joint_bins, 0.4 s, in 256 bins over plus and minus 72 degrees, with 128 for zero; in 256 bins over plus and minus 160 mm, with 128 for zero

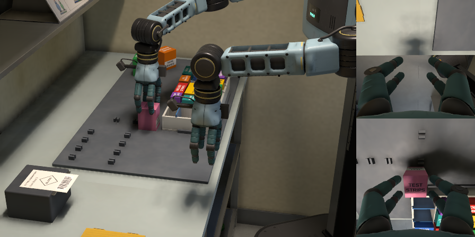R joints 77 19 -86 57 -100 82 -22, 590 -134 85, 0 0 -100, -50 -87 0, 55, tips 19 -36 131, 19 35 131, -19 35 131, -19 -36 131. L joints 89 43 -98 76 -89 82 -87, 559 260 135, 0 0 -100, -51 -86 0, 49, tips 19 32 131, 19 -32 131, -19 -32 131, -19 32 131. Torso joints 682. Base. Camera 992 1365 810, -28 -85 -45, -95 31 0

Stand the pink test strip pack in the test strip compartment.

128 128 128 128 128 128 128 98 128 134 128 128 122 128 128 122 128 128 133 128 128 128 128 128 128 128 128 111 128 128 128 128 128 128 128 128 128 128 128 128 128 128 128 128
